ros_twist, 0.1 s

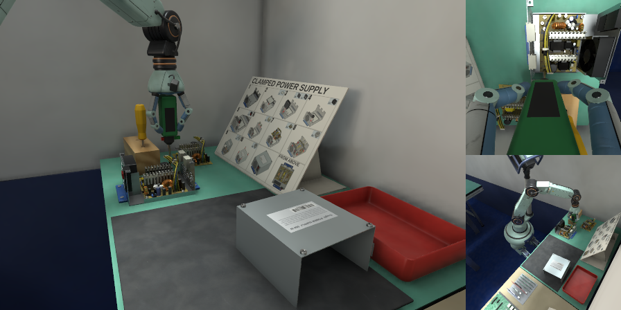R 417 286 144, 0 -2 -100, -87 49 -1, 40, tips 0 -28 145, 26 15 146, -21 14 144. Base. Camera 247 -522 330, 39 87 -31, 91 -41 1

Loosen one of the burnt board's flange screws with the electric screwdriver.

twist: {linear: {x: 0.000, y: 0.000, z: 0.000}, angular: {x: 0.00, y: 0.00, z: 0.00}}
gripper: {position: 0.025}
thumb: {thumb_x: 0.000, thumb_y: 0.000, thumb_z: 0.000}
index: {index_x: 0.000, index_y: 0.000, index_z: 0.000}
middle: {middle_x: 0.000, middle_y: 0.000, middle_z: 0.000}
cmd_vel: {linear: {x: 0.000, y: 0.000}, angular: {z: 0.00}}
